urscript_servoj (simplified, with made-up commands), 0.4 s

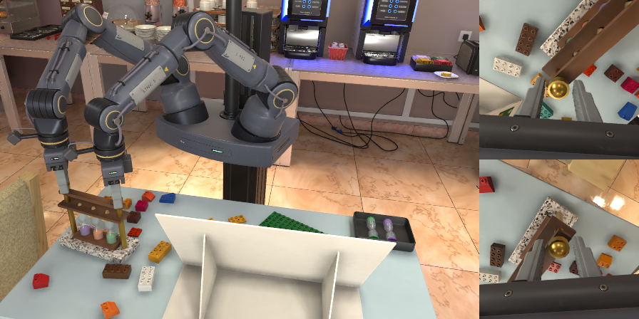R joints 4 55 17 69 -38 65 -111, 595 -161 179, 0 0 -100, -69 -72 0, 35. L joints -38 67 -34 64 14 62 150, 575 2 178, 0 1 -100, -69 -72 0, 34. Torso joints 526. Base. Camera 1158 632 742, -78 -39 -48, -46 89 3
right: servoj([0.0614, 0.9572, 0.3029, 1.2099, -0.6619, 1.1369, -1.9309])
right: rq_move(173)
left: servoj([-0.6701, 1.1636, -0.6004, 1.1183, 0.2430, 1.0847, 2.6194])
left: rq_move(175)
set_torso([0.526])
set_base([0.000, 0.000, 0.0000])

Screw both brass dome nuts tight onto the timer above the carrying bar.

right: servoj([0.0627, 0.9629, 0.3104, 1.2064, -0.6756, 1.1409, -2.0045])
right: rq_move(255)
left: servoj([-0.6745, 1.1674, -0.6137, 1.1163, 0.2572, 1.0874, 2.6818])
left: rq_move(255)
